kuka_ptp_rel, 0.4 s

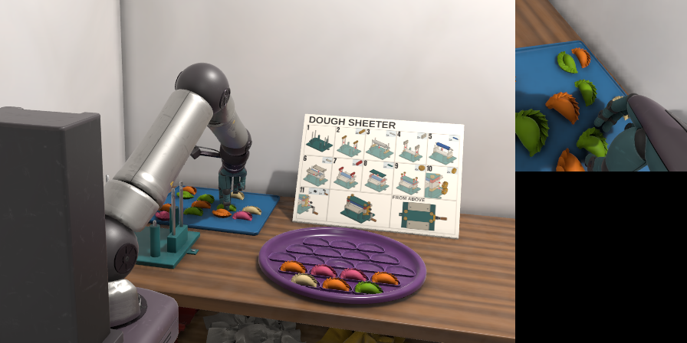R joints 19 49 20 72 4 27 -32, 723 -24 22, 0 0 -100, 95 32 0, 40, tips 15 19 124, 24 74 126, 6 75 126, -10 40 66, -21 39 59. Torso joints 571. Base. Camera -701 -413 547, 94 20 -28, 22 -98 3

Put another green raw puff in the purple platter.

GRIP(28.0)
SET_thumb({thumb_x 0.4, thumb_y 6.1, thumb_z -0.1})
SET_index({index_x 0.0, index_y -6.7, index_z 0.0})
SET_middle({middle_x 0.0, middle_y -7.7, middle_z 0.1})
